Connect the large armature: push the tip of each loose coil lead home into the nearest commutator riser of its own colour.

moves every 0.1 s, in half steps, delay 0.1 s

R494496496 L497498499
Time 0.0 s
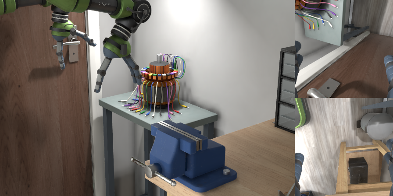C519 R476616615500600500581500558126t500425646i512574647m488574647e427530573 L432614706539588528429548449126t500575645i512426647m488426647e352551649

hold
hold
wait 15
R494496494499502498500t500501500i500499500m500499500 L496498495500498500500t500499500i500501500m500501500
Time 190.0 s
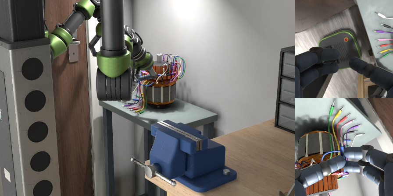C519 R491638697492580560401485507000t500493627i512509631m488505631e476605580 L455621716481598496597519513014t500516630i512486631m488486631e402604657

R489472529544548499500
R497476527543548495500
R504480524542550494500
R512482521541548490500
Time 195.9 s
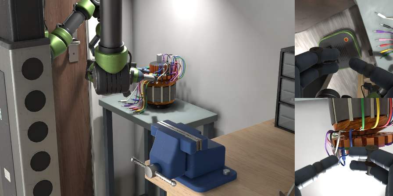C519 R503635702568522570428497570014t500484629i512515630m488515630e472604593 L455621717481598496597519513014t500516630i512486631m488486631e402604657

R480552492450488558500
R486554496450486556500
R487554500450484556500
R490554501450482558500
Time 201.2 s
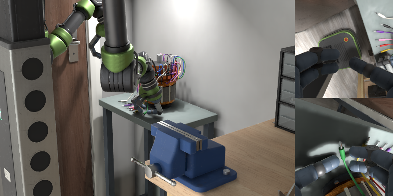C519 R496672700482586548415462536012t500485629i512515631m488514630e478604595 L455621716481598496597519513014t500516630i512486631m488486631e402604657

R497472499485502499500t500498501
R496474499469504496500t500501500
R494480502458506494500
R496482501453506493500
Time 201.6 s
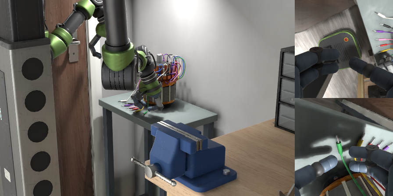C519 R496667700483591539415467541015t500483630i512515631m488515630e479603599 L455621716481598496597519513014t500516630i512486631m488486631e402604657

R496484501453506493500t500501500
R496484501455504493500
R497490499468504494500
hold
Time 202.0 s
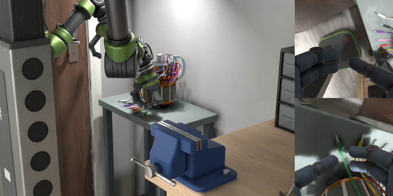C519 R496665700488598513416483551014t500484629i512515631m488515630e479599614 L455621717481598496597519513014t500516630i512486631m488486631e402604657

hold
hold
hold
R503506501501492502500t500502499i500498499m500499500
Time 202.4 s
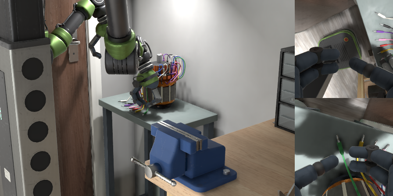C519 R496665700489599509416486553014t500484629i512515631m488515630e479597618 L455621716481598496597519513014t500516630i512486631m488486631e402604657

R503514503501482502500t500508496i500493497m500495498
R506522504501476502500t500503498i500497498m500498499
R506524504501476502500t500508496i500493497m500493497
R503526501t500498502i500501501m500501501
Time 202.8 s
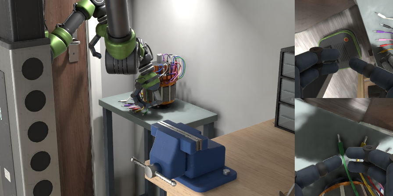C519 R496668700487599508411485544006t500489627i512511629m488512629e480597619 L455621717481598496597519513014t500516630i512486631m488486631e402604657

R502524499503492501500t500497503i500502502
R499522498m500503502
R499516498
hold
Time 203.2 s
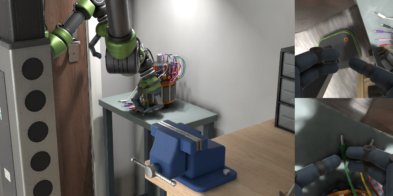C519 R497672701486599508409484539008t500487629i512512630m488512630e480596619 L455621716481598496597519513014t500516630i512486631m488486631e402604657

R499502498
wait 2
R497498497
R497496497
R497496497
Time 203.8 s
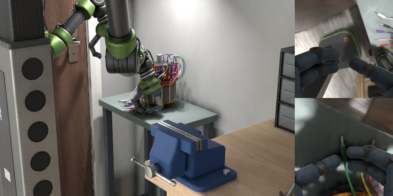C519 R497673701486599508409484539008t500487629i512512631m488512630e480596619 L455621716481598496597519513014t500516630i512486631m488486631e402604657

hold
hold
Rt500504500i500496500m500496500
R499498498t500505500i500495500m500495500
Rt500505500i500495500
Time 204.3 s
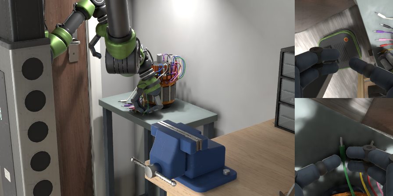C519 R496672701486599508409484539005t500488630i512511631m488511630e480597619 L455621716481598496597519513014t500516630i512486631m488486631e402604657

Rt500505500i500495500m500495500
Rt500501500i500499500m500499500
Rt500502498i500498498m500499499
Ri500497497
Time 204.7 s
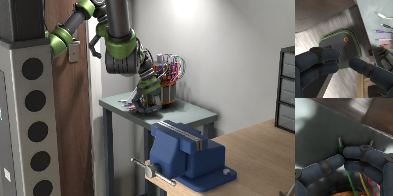C519 R496672701486599508409484539000t500492630i512508631m488507631e480597619 L455621716481598496597519513014t500516630i512486631m488486631e402604657

Rt500503498i500496498m500498499
hold
hold
Rt500505497i500495497m500498499
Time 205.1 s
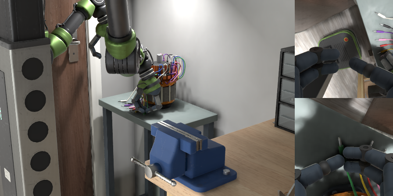C519 R496672701486599508409484539000t500492629i512508631m488506630e480597619 L455621716481598496597519513014t500516630i512486631m488486631e402604657

Rm500498499
R499496498t500506497i500494497m500498499
R499492498i500493496m500498499
R499482498m500498499
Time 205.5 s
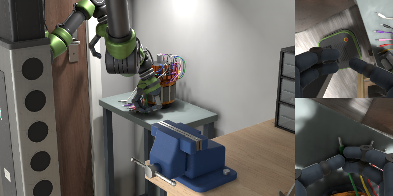C519 R496672701486599508409484539000t500493629i512508631m488504629e480597619 L455621716481598496597519513014t500516630i512486631m488486631e402604657

R499476498t500507496i500491495m500497499
R499480498
Rt500508495i500490494m500497498
hold
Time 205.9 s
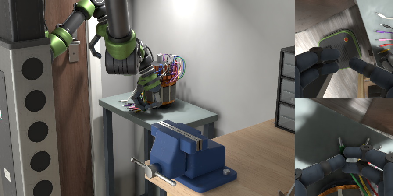C519 R496669701486599508409484539000t500493629i512508632m488503629e480597618 L455621716481598496597519513014t500516630i512486631m488486631e402604657

hold
R498482488520492508500
R493464479539484514500
R486440467554480508500
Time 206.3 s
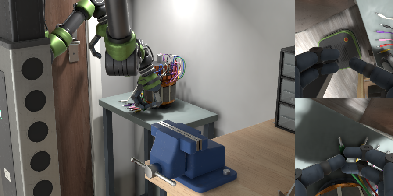C519 R496668700484598513409480536000t500493629i512508632m488502628e480597617 L455621717481598496597519513014t500516630i512486631m488486631e402604657

R477416466559484500500t500510494i500488493m500496498
R466400476562490491500t500509493m500494497
R456394490563498486500t500509493
R455402510563510486500t500509494i500493497m500493497
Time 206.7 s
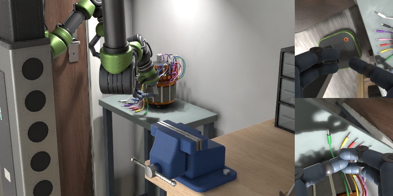C519 R492653696482588544406471519000t500497627i512502628m488502628e477604592 L455621716481598496597519513014t500516630i512486631m488486631e402604657

R459416521562520489500t500509494i500493496
R468432530558530490500t500510494i500492496
R477446531554538490500t500509494i500493496
R488458532552542490500t500505497i500496498m500496499
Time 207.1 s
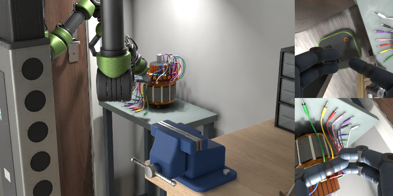C519 R486639701496568573406472521000t500498627i512502629m488502628e476605578 L455621716481598496597519513014t500516630i512486631m488486631e402604657

R495466529549544489500t500501499i500499500m500499500
R503470527546546486500t500498501i500501501m500502501
R508472523543548483500t500498501i500502501m500502501
R513474519539550480500i500501500
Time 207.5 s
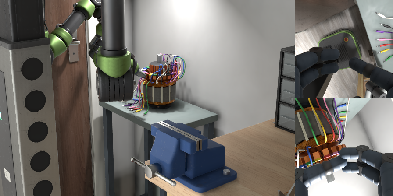C519 R486632706522544587412471537000t500495628i512503630m488504629e476605579 L455621716481598496597519513014t500516630i512486631m488486631e402604657

R518478515538550476500t500501500
R523480511535550473500
R526482508532550472500i500499500
R531484504529550468500
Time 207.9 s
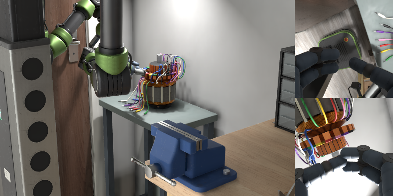C519 R490628709552520583422473556000t500496628i512504630m488504630e473605589 L455621716481598496597519513014t500516630i512486631m488486631e402604657

R537486502526550465500
R545488501520544465500
R553492500510534469500
R559500498494518477500
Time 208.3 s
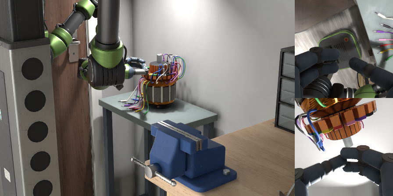C519 R498625710575496566435478573000t500496629i512504630m488504630e468602604 L455621717481598496597519513014t500516630i512486631m488486631e402604657

R558506496482504485500
R540506494483498493500
hold
R503500497496500499500m500499501
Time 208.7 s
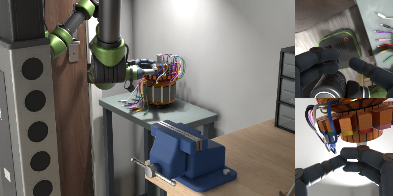C519 R507626709577494563436490577000t500496629i512504630m488504630e469601608 L455621716481598496597519513014t500516630i512486631m488486631e402604657

hold
Rm500499500
R499500498
hold
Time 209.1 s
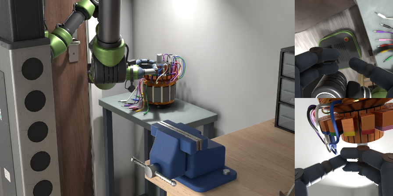C519 R507626709577494563437491577000t500495629i512504630m488504630e470601607 L455621717481598496597519513014t500516630i512486631m488486631e402604657

hold
hold
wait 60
R490500484485496518500
R482502473470490536500t500498500i500502500m500502500
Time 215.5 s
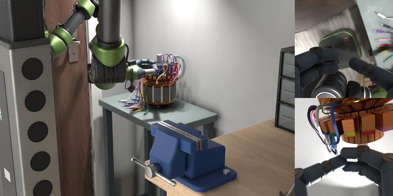C519 R507626709577495563437491577000t500495629i512504630m488504630e470601607 L455621717481598496597519513014t500516630i512486631m488486631e402604657

R475508464458486549500t500493501i500507501m500507501
R477518466453482548500t500489501i500510501m500510501
R479532469451478547500i500509500m500509500
R482542474448476544500m500506500
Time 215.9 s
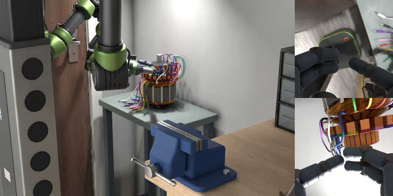C519 R503629705570526566434491574003t500489629i512509631m488509631e472603597 L455621716481598496597519513014t500516630i512486631m488486631e402604657

R484550480445476543500
R486556486444476541500
R490560489446474540500
R493562492447474542500
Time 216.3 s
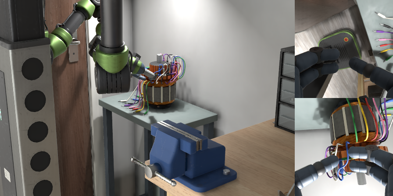C519 R500638701549563560425495566013t500484630i512515631m488515631e473604594 L455621716481598496597519513014t500516630i512486631m488486631e402604657

R496564495448474544500
R497564499450474545500
R500566500451472547500
R500566500453472548500
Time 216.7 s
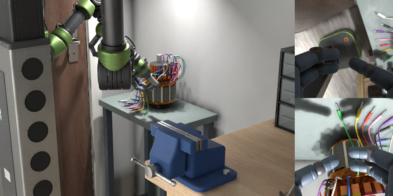C519 R498649700525586545418494557014t500484630i512515631m488515631e475603600 L455621716481598496597519513014t500516630i512486631m488486631e402604657

R500566500456470550500
R499560498462472548500
R501540497473478533500
R501520497487490517500
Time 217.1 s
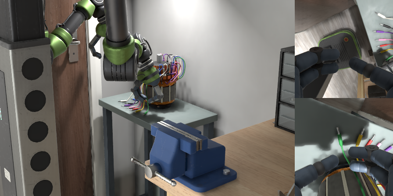C519 R498661700492598520412483545014t500484630i512515631m488515631e479599612 L455621717481598496597519513014t500516630i512486631m488486631e402604657

hold
hold
hold
R498514501502496499500t500501500
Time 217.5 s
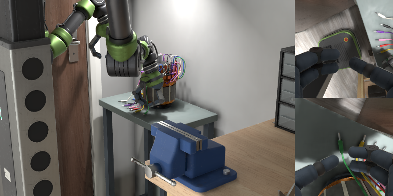C519 R497665700480597511412477541014t500484630i512515631m488515631e481598616 L455621717481598496597519513014t500516630i512486631m488486631e402604657

R499532503501492497500t500504498i500497499m500497499
R499540503t500502500i500498500m500498500
R498534501t500505497i500496498m500496498
R497522499500498500500t500500501i500500501m500500501
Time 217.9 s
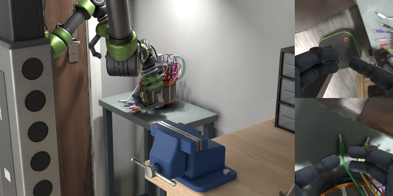C519 R497669700480597511410478538010t500487629i512513630m488513630e481598616 L455621716481598496597519513014t500516630i512486631m488486631e402604657

R499514498i500500501m500500501
R499508498
hold
hold
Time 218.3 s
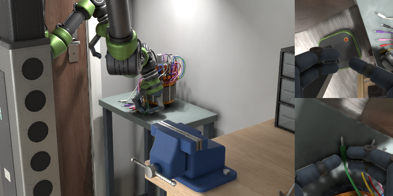C519 R497672700480597510410478538008t500487629i512513631m488513631e481597617 L455621716481598496597519513014t500516630i512486631m488486631e402604657

R497500499
R497498499t500498501
hold
R497498499t500503501i500495500m500495500
Rt500505500
